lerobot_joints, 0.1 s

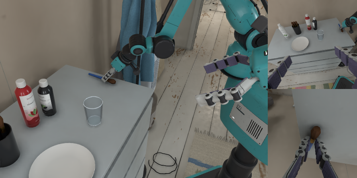R joints 19 43 160 -21 60 38, 563 -448 1024, 37 -46 -81, 77 64 0, 16. L joints 13 -11 116 50 64 113, 502 94 1337, 57 -58 -58, -69 -72 4, 116. Torso joints 336. Camera 809 409 1618, -33 -73 -60, -92 38 5
{"right_j1.pos": 18.8, "right_j2.pos": 43.5, "right_j3.pos": 159.7, "right_j4.pos": -21.3, "right_j5.pos": 59.8, "right_j6.pos": 37.5, "right_grip.pos": 13, "left_j1.pos": 12.6, "left_j2.pos": -10.9, "left_j3.pos": 116.4, "left_j4.pos": 50.2, "left_j5.pos": 64.4, "left_j6.pos": 112.5, "left_grip.pos": 100, "t1.pos": 336.2}

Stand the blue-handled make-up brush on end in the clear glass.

{"right_j1.pos": 18.8, "right_j2.pos": 41.6, "right_j3.pos": 158.2, "right_j4.pos": -20.8, "right_j5.pos": 59.7, "right_j6.pos": 37.5, "right_grip.pos": 0, "left_j1.pos": 12.6, "left_j2.pos": -10.9, "left_j3.pos": 116.4, "left_j4.pos": 50.2, "left_j5.pos": 64.4, "left_j6.pos": 112.5, "left_grip.pos": 100, "t1.pos": 336.2}
